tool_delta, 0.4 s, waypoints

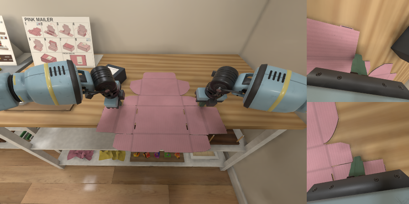R 237 450 407, 1 94 34, 100 0 -2, 0. L -168 452 412, 0 94 34, 1 -34 94, 0. Base. Head 0 47. Camera 467, 0 73 68, 100 0 0

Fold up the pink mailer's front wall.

R502465467501490500531 L480470456498496498501 B500500500 E500500
